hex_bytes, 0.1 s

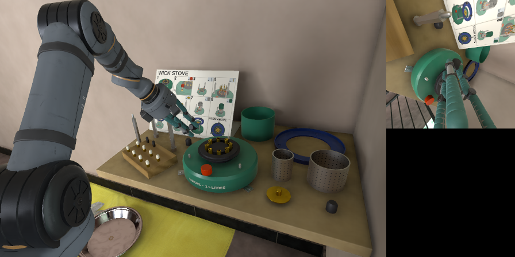R -50 384 733, 50 80 33, 9 -42 90, 30. Base. Camera 523, -5 46 88, 99 11 0

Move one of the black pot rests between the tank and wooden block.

8807977D082D7DD558D4E800800800
